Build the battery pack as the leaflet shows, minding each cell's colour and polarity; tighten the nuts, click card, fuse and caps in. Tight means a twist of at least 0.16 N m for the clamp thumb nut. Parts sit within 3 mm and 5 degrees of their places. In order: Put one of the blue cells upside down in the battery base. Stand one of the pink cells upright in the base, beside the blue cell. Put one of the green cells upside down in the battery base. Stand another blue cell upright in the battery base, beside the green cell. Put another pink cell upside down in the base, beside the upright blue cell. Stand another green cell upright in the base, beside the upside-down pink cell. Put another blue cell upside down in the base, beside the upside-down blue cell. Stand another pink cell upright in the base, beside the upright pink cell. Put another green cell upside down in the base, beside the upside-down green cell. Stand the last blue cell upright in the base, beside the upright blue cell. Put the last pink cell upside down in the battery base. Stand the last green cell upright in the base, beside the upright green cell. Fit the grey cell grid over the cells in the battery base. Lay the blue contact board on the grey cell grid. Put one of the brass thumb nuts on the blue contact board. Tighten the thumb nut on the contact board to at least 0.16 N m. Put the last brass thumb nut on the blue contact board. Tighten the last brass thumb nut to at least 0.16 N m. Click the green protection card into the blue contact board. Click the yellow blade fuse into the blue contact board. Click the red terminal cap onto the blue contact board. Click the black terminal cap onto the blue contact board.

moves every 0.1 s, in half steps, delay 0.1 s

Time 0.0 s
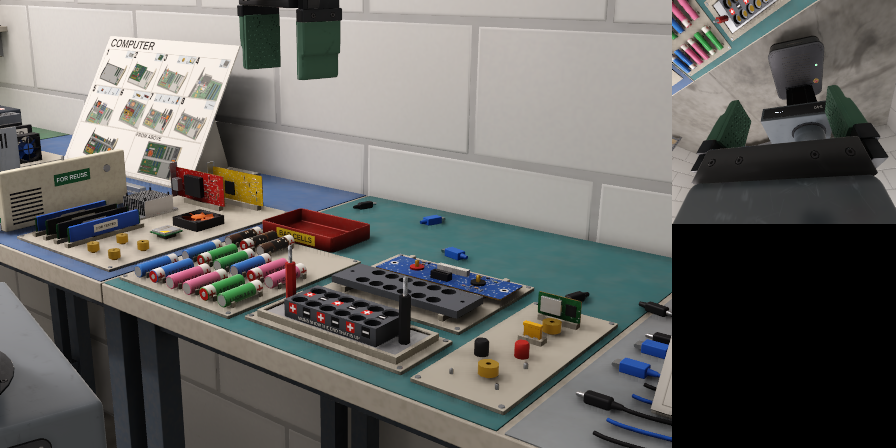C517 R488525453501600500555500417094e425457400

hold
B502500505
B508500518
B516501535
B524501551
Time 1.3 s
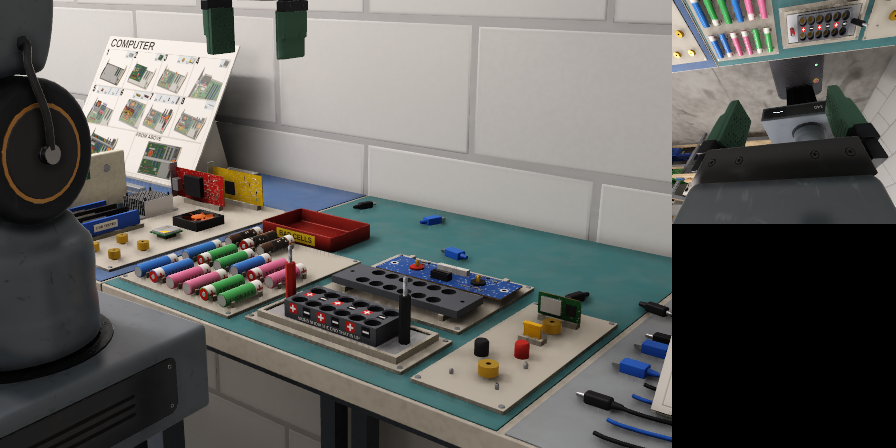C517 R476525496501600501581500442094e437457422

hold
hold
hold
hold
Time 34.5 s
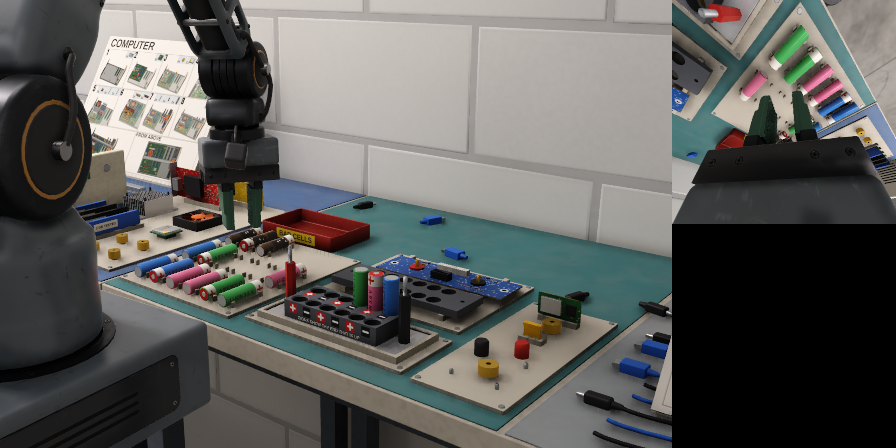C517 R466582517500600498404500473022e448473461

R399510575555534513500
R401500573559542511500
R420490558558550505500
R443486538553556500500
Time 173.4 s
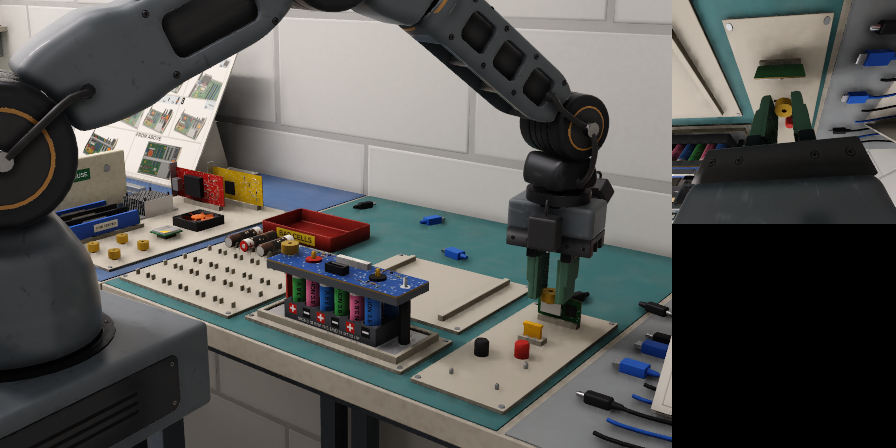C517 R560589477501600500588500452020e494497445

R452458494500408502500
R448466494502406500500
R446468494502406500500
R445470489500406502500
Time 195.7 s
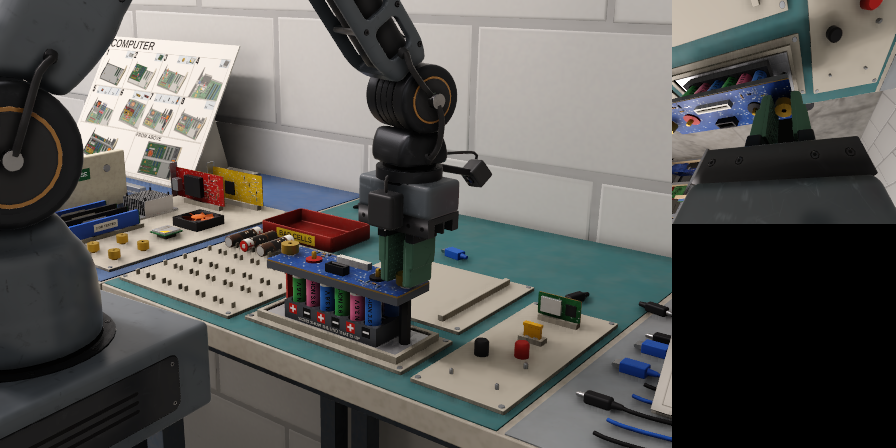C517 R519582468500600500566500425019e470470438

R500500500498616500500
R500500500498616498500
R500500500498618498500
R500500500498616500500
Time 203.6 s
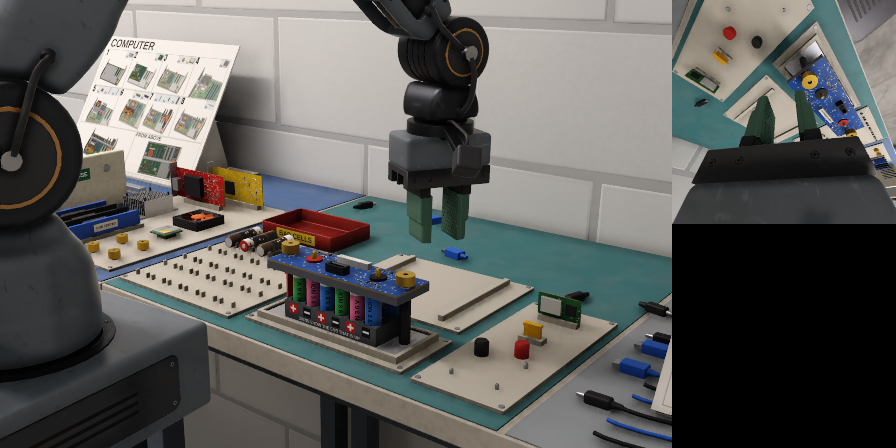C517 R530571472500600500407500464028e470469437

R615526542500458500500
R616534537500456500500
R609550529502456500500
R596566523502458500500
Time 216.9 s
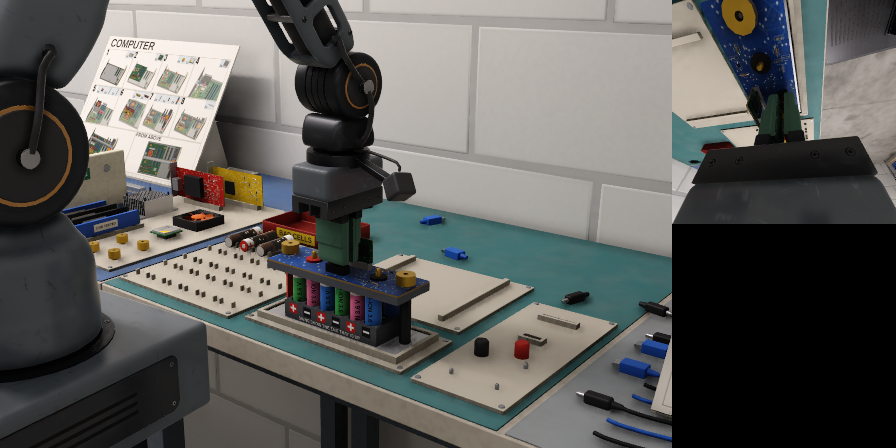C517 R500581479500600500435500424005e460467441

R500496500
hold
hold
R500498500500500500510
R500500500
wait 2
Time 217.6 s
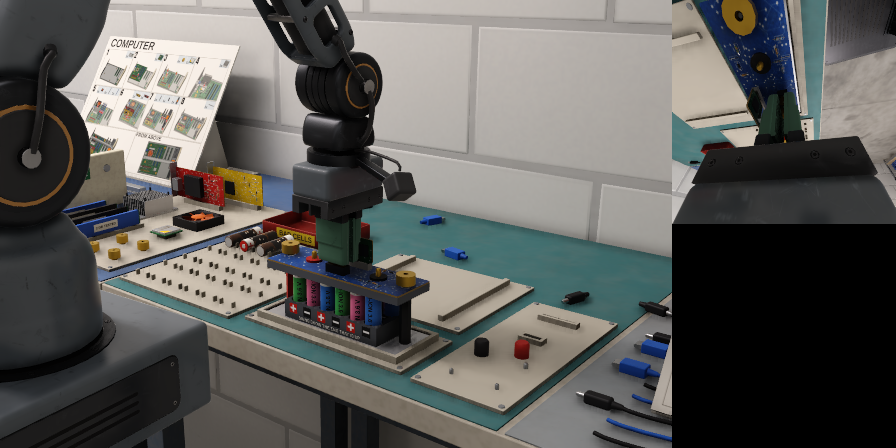C517 R500581479500600500435500424006e460466441

hold
hold
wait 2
R502468500
R510438500
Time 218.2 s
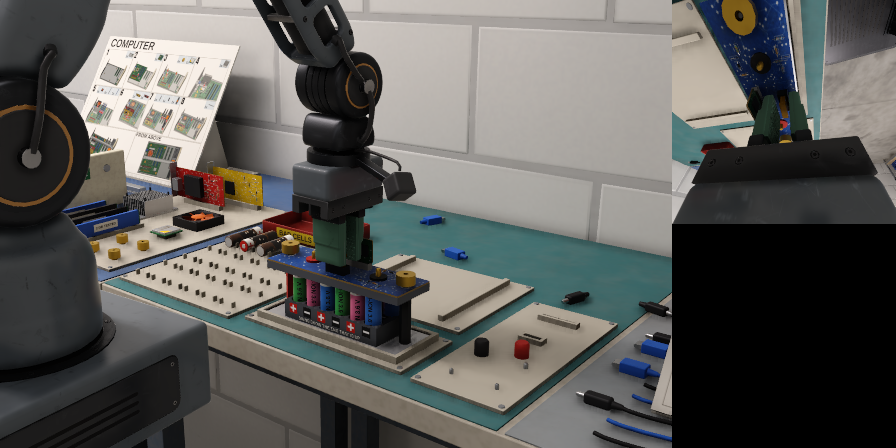C517 R500580479500600500435500424015e460466441

R539432496500498500500
R574448495500496500508
R597482491
R602514482500498500500
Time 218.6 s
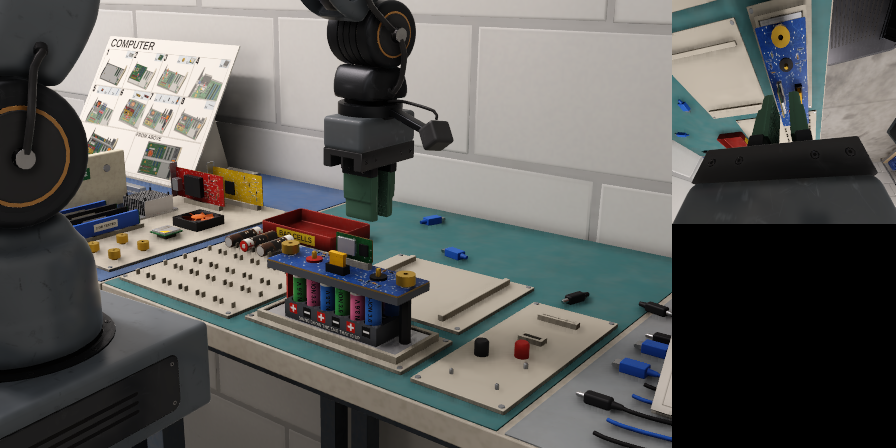C517 R511567478500600500437500423015e458464437

R601536474500496500500
R598546467
R593552460500496498500
R586556455
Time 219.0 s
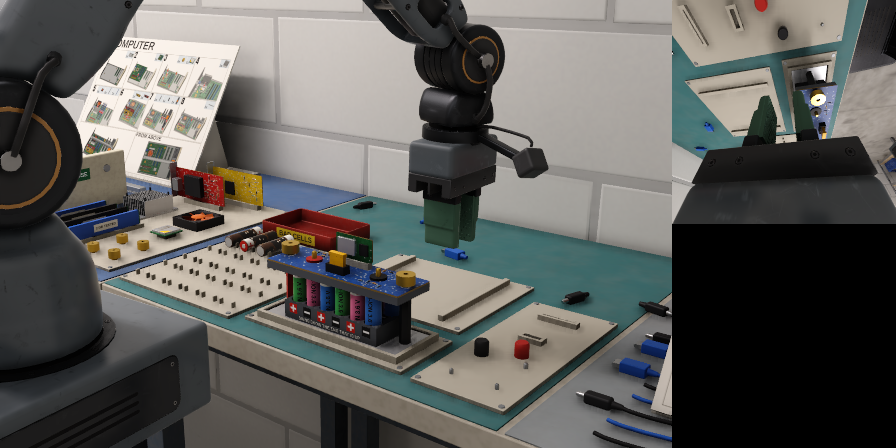C517 R533575472499600500438500421023e473472439

R576566455
R561576459500498500500
R539574472
R516564486
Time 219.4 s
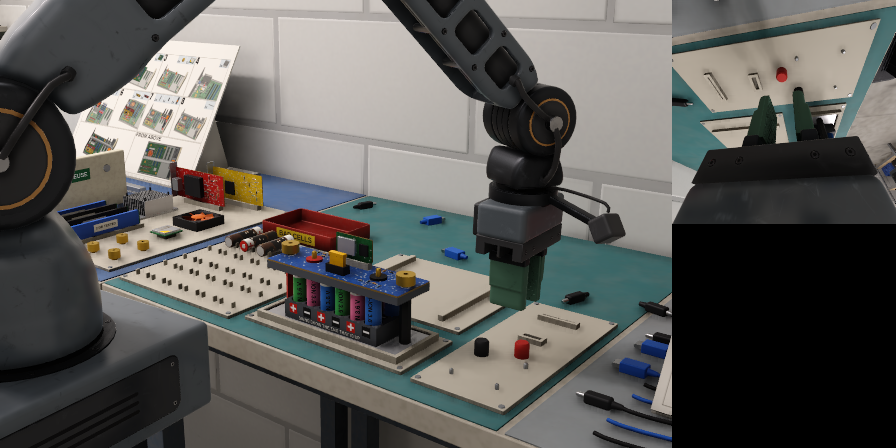C517 R549589462499600500440500420023e487484438

R505538497
hold
hold
R498500500
R500502500
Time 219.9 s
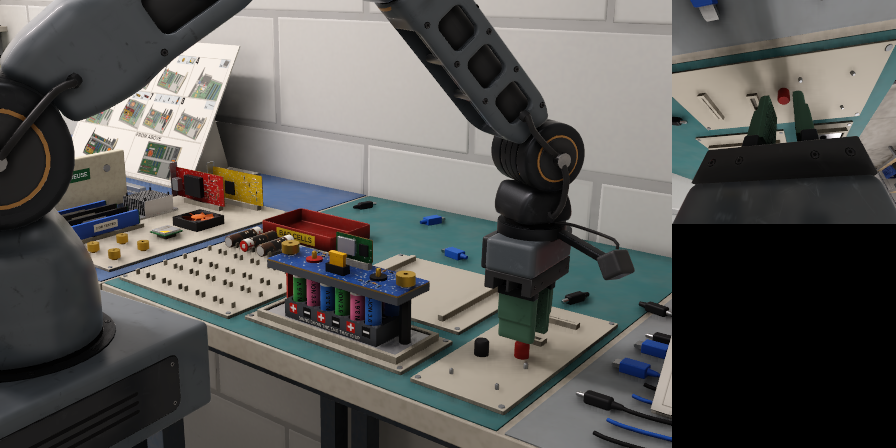C517 R550596461500600500440500420023e492489438

R500512500
R500522500
R500524500
R500518500
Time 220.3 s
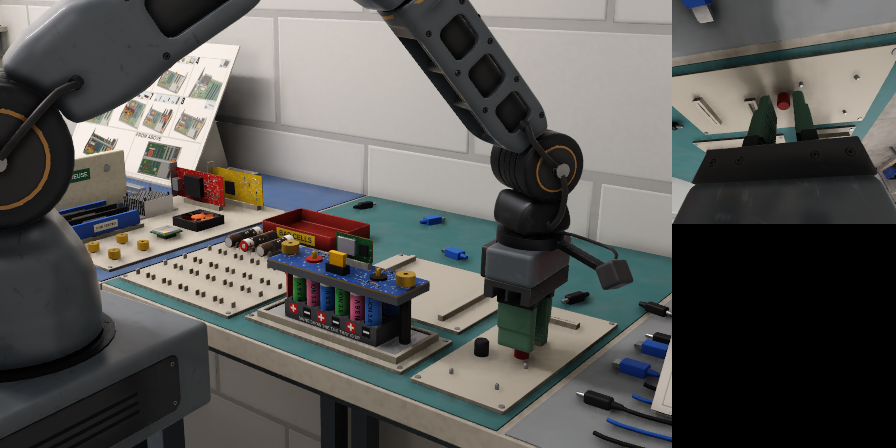C517 R550599461500600500440500420023e493491439

R500510500
R500504500500500498476
R502500500
hold
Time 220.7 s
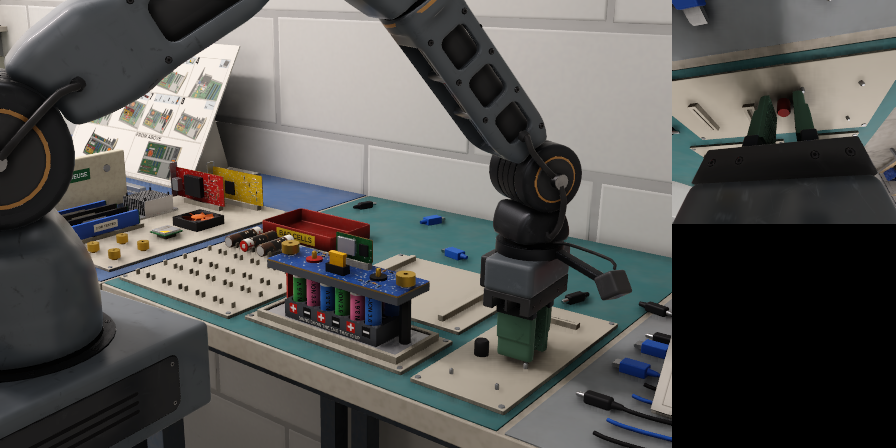C517 R550601461500600500440501420023e493492439

hold
hold
hold
hold
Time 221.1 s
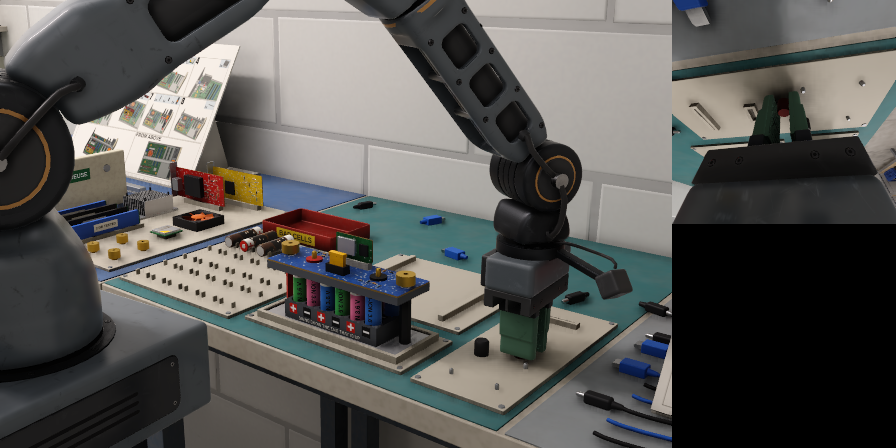C517 R550601461500600500440501420015e493492439

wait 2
R497464506500498500500
R490430515
R469414531500494500500
R449414551500490502500
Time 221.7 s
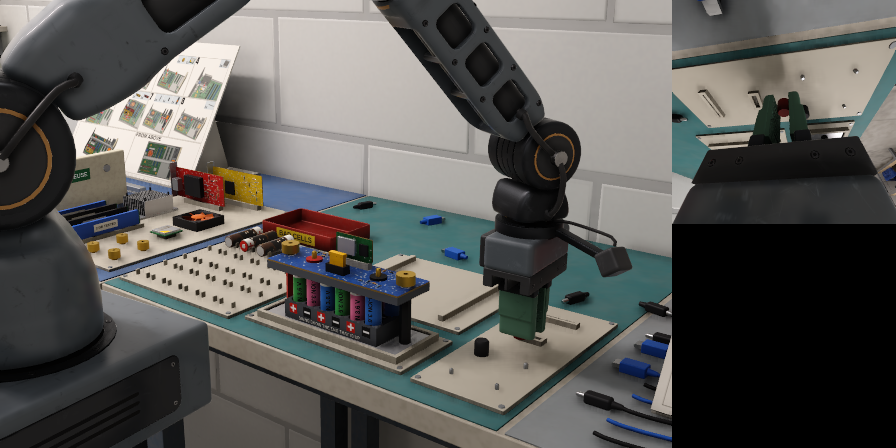C517 R549593463501600500440501420014e490488439

R432420560498488502500
R421430562500488502500
R414436559500488500500
R409438552500486500500
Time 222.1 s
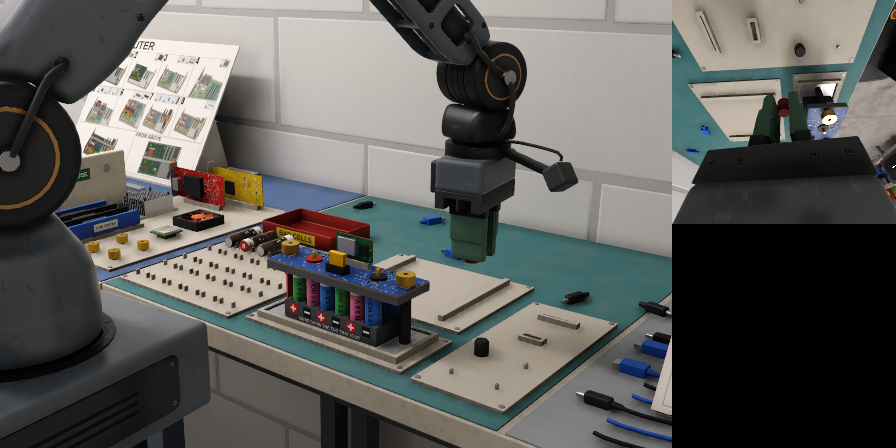C517 R535576475500600500447500415014e477476441

R404440545500486502500
R401444539500486502500
R396448532500486502500
R393460524500486502500
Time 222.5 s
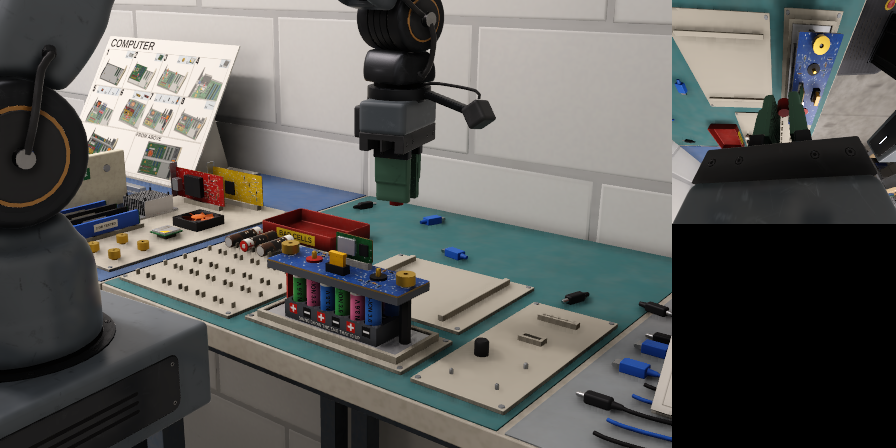C517 R514563486501600500457500410014e461466440

R409502514500488500500
R432546505500490502500
R465572503
R490578500
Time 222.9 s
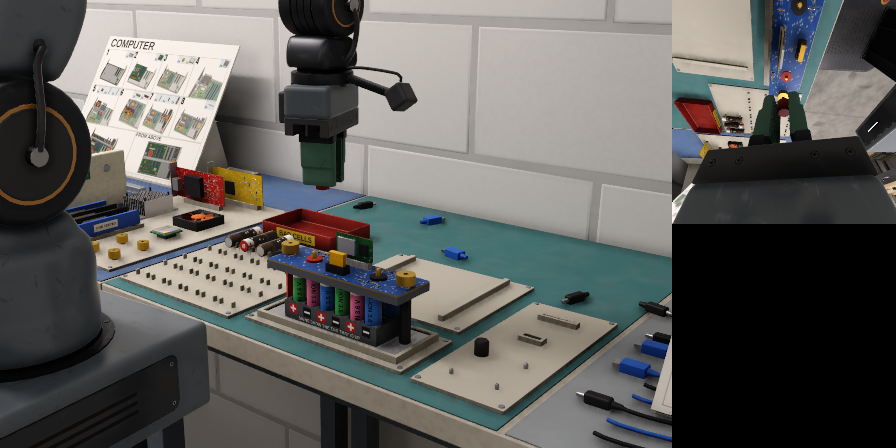C517 R495562489500600499465500406014e451462438

R498568500
R500552500
R500526500502500498500
R500508500
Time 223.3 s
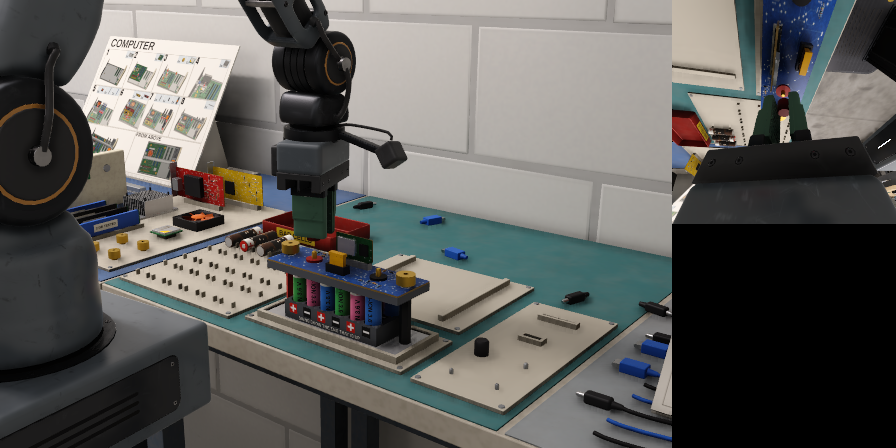C517 R493577489500600499466499406014e456466445

hold
hold
R502502502
R500504502
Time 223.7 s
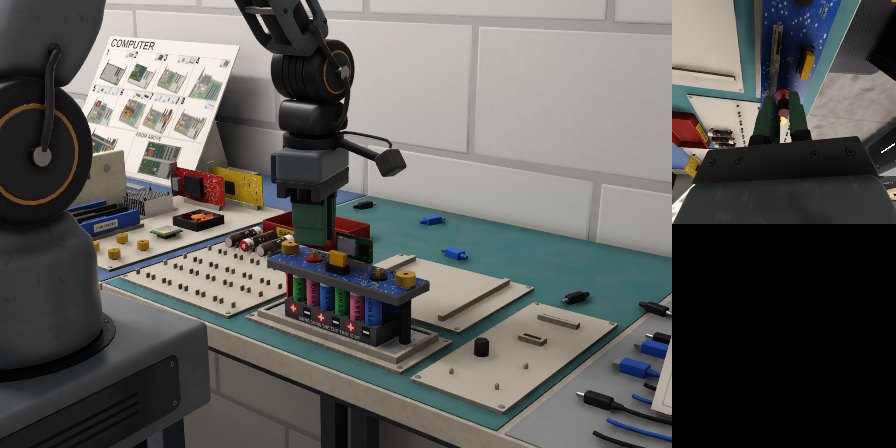C517 R493578489500600500466500406014e457466445

R500508502
R500512500
R500520500
R500526500
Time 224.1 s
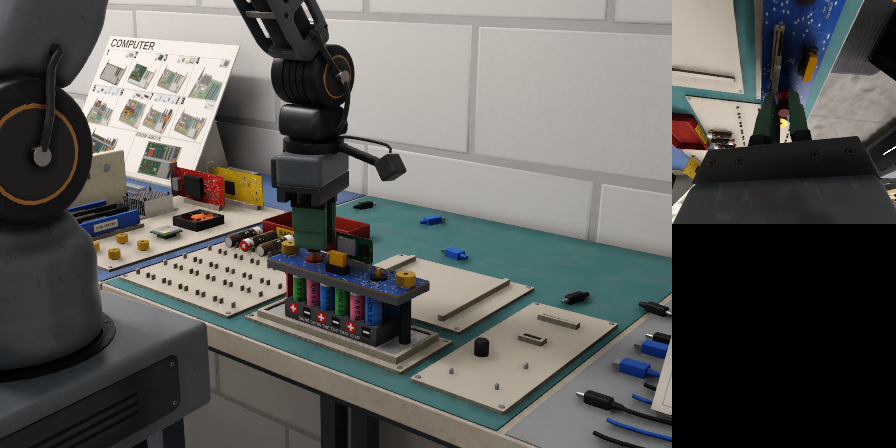C517 R493580490500600500466500406014e457467446

R500526500
R500524500
R500526500
hold
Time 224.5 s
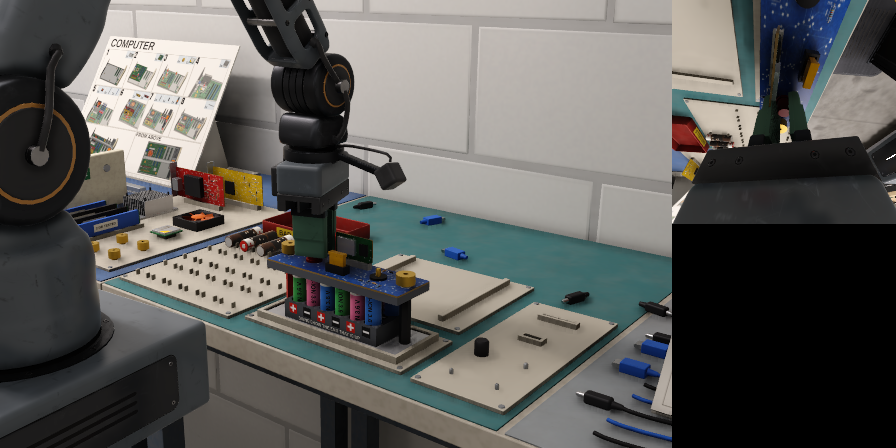C517 R493582489501600501466501406014e459468447

hold
R500512500
R500500500
R500496500
hold
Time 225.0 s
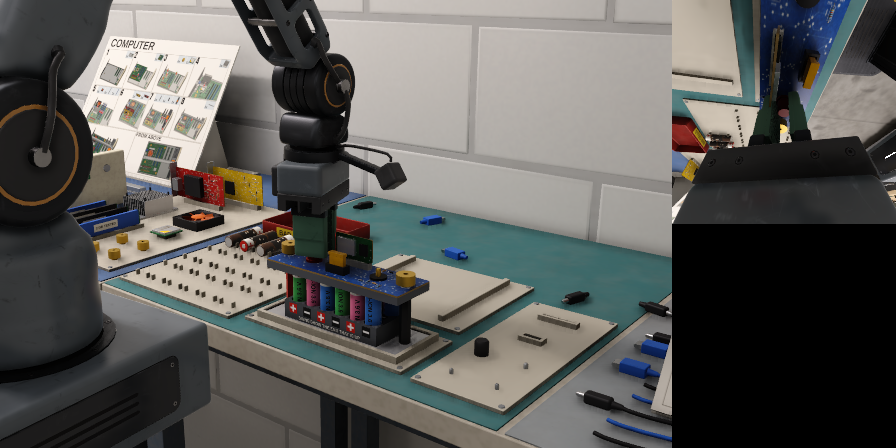C517 R493582489500600500466501406014e458468447

hold
R500498500500500500510
R500500500500500500507
hold
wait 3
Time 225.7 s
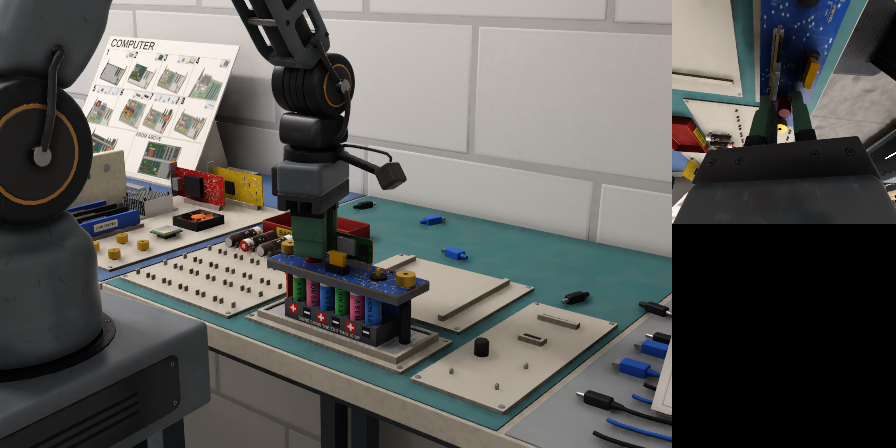C517 R493582489500600501466501406021e458468447

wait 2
R500472500
R504440499500502500500
R523422494500512500500
R549426487498522502503
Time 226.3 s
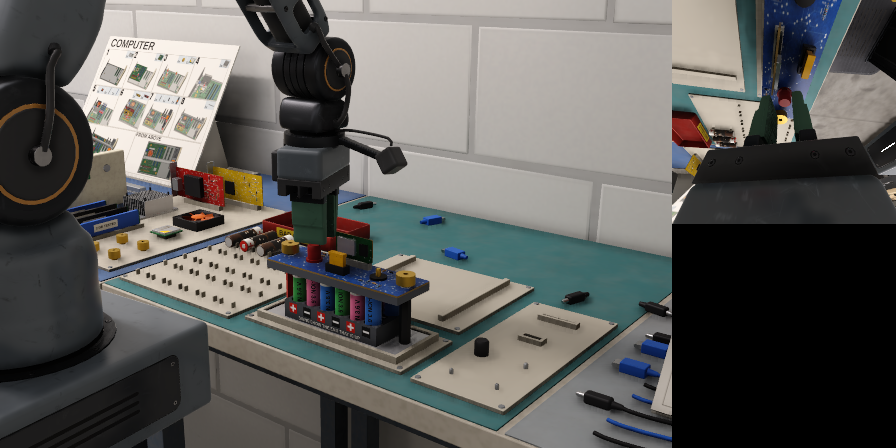C517 R494575489500600501465501406021e456466443

R579460476498536502500
R601498463500550500500
R609524450500554500500
R604536444500552500500
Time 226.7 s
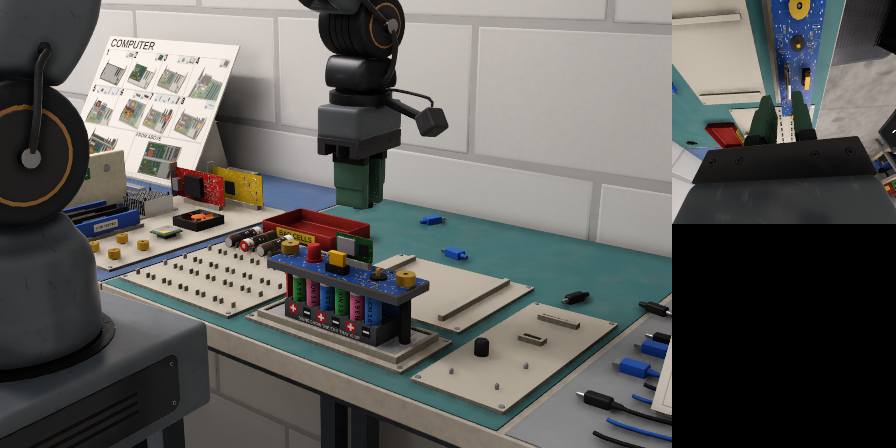C517 R509566484500600500442500419024e459465439

R597548438498548498500
R587560437498546498500
R572578441500540498500
R557590448500532498500
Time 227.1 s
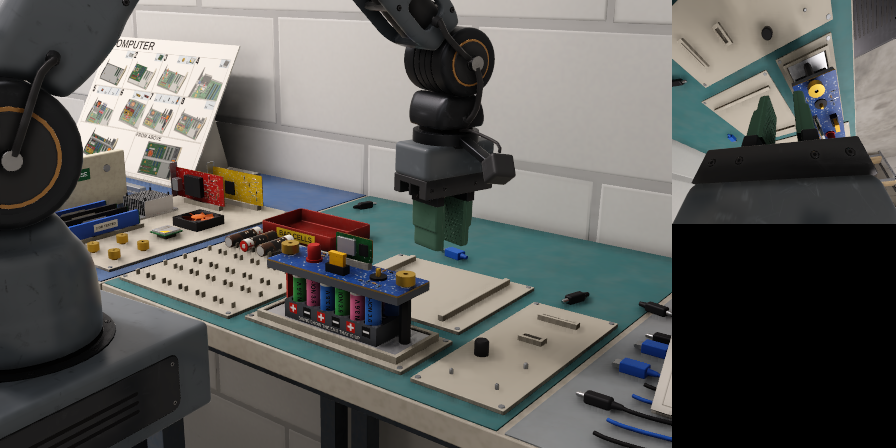C517 R531576471500600500416500446024e474473439

R536588465498520500500
R515576482498510500500
R503546494
R500516498500500498500
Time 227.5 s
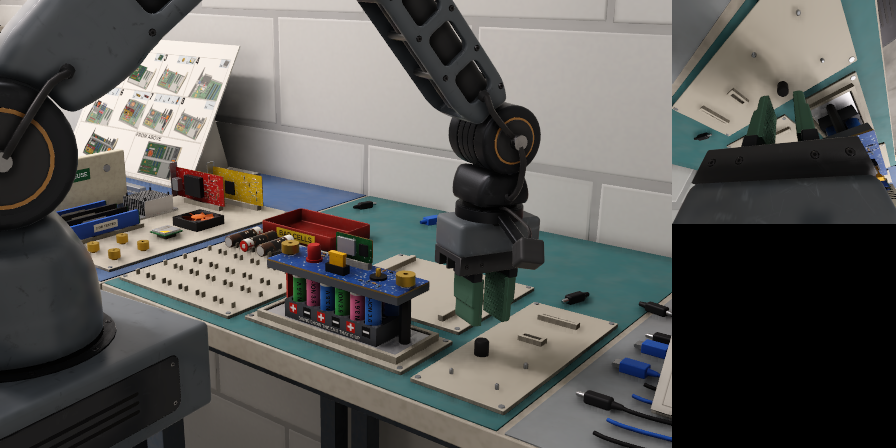C517 R539594463499600500408499461024e486483439

hold
hold
R500512502
R500524502
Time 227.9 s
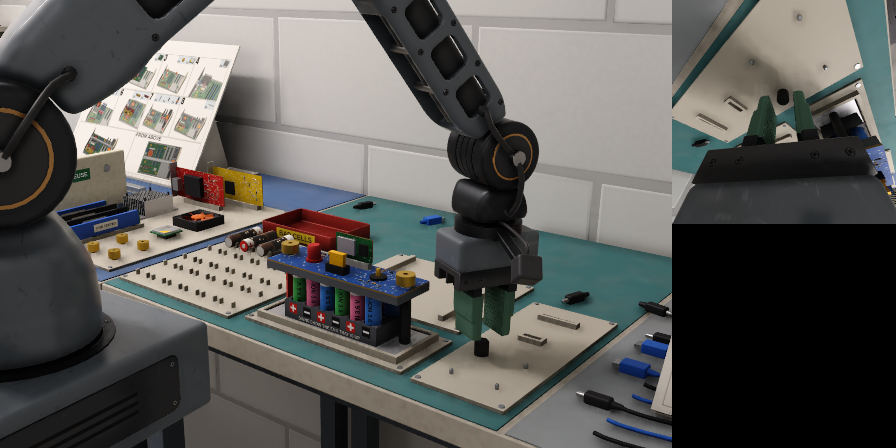C517 R539596463500600500408500461024e487484440

R502524502
R502518502
R500510502
R498504500500500500476
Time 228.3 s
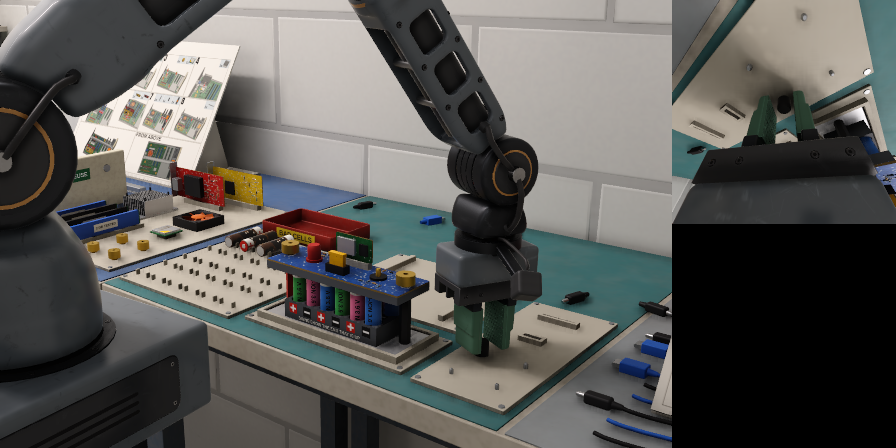C517 R539600463500600500408500461024e489487441

R500500500
hold
R502500500
hold
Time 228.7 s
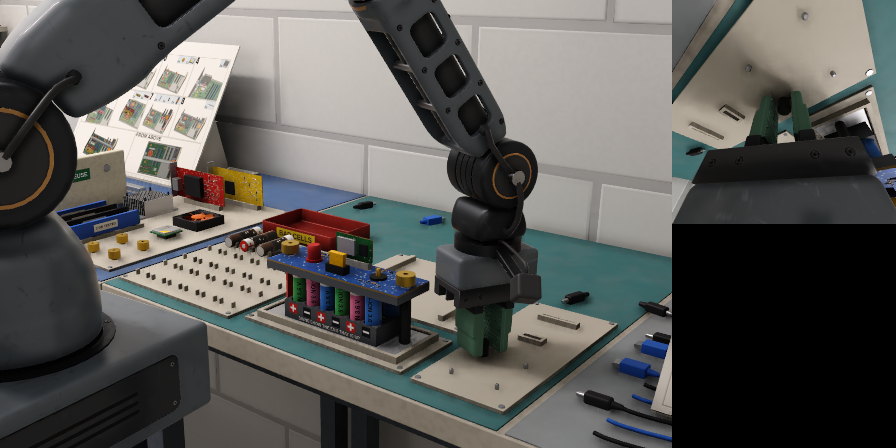C517 R539601463500600500408500461016e489487441

hold
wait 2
R498462502
R491420503
R472396510500496500500
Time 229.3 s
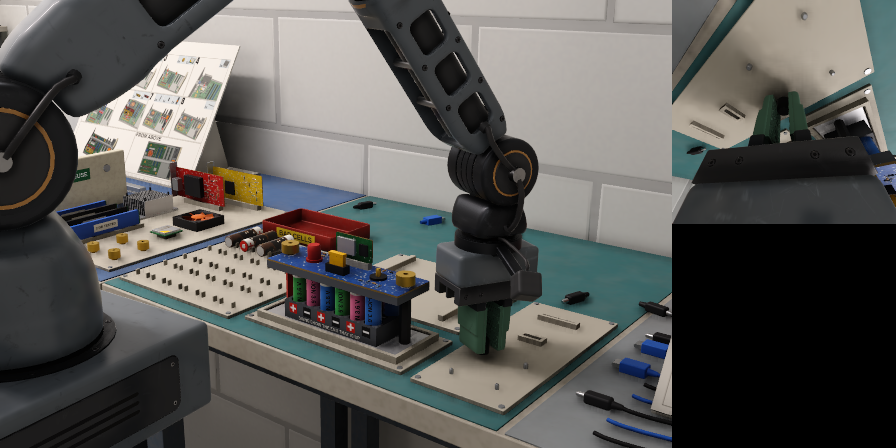C517 R539598463500600500408500461014e488485440

R454394519500494500500
R433402526500492500500
R416418531500490502500
R407454536500488502500
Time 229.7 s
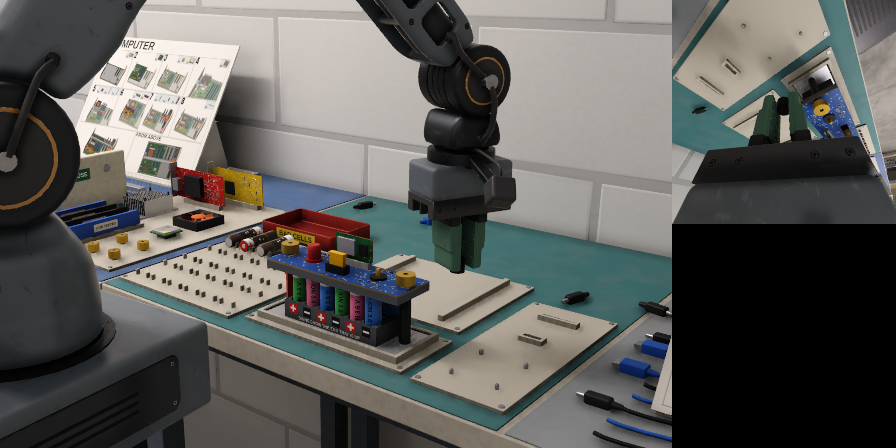C517 R530575467501600500410501457014e472471437

R409494536500490502500
R440534523500494502500
R474558510
R493546503
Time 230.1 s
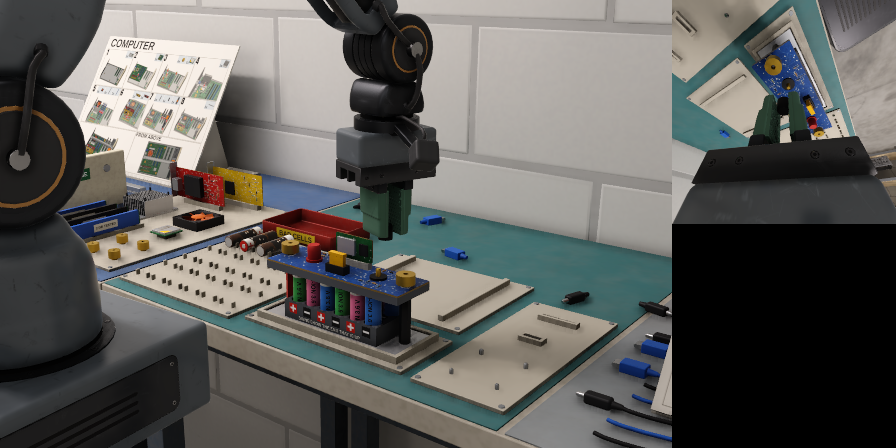C517 R512572474500600500413500451014e462466437

hold
hold
hold
R500502498500498500500
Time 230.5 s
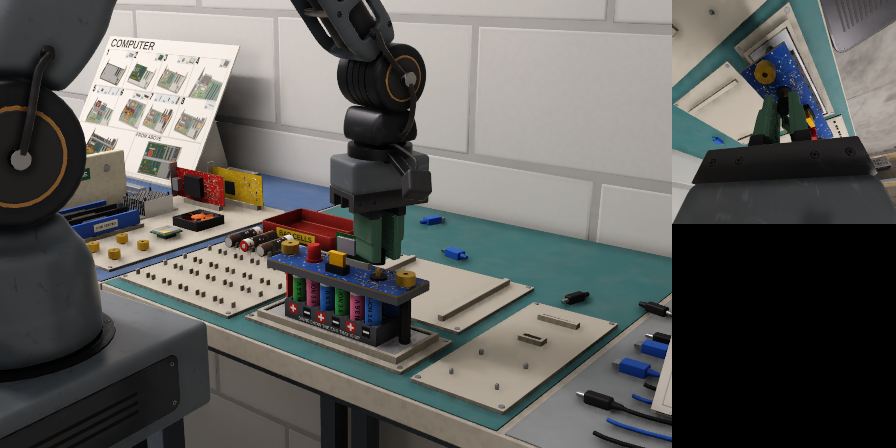C517 R511578474500600500413500451014e464467439

R501504496
R500508498500498500500
R500514500
R500520500
